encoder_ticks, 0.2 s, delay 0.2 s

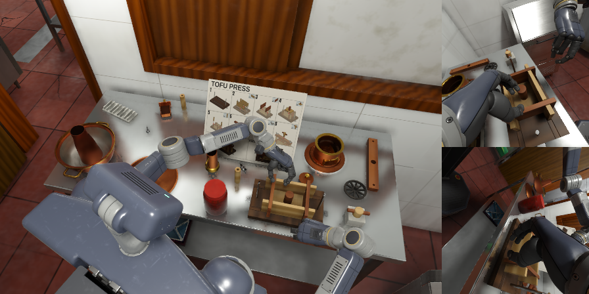R joints 76 56 -61 89 99 -103 -106, 425 -318 115, 38 17 -91, -33 94 4, 21, tips 15 29 124, 24 65 126, 7 65 125, -10 41 65, -21 39 59. L joints -8 82 -66 31 103 -73 -29, 561 -151 150, -36 -15 -92, -36 93 -1, 31, tips 15 -26 123, 23 -72 125, 7 -71 124, -10 -40 65, -21 -39 59. Torso joints 623. Base. Camera -87 -319 1179, 51 34 -79, 53 -85 -2
2914,2684,1353,3061,3171,880,840,21,15,29,124,24,65,126,7,65,125,-10,41,65,-21,39,59,1953,2978,1292,2399,3225,1217,1720,31,15,-26,123,23,-72,125,7,-71,124,-10,-40,65,-21,-39,59,623,0,0,2048

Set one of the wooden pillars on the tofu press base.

2915,2684,1353,3060,3171,880,838,21,15,29,124,24,65,126,7,64,125,-10,41,65,-21,39,59,2120,2909,1325,2448,3299,1120,1722,37,15,-21,124,23,-73,125,7,-72,125,-10,-40,67,-21,-39,60,623,0,0,2048
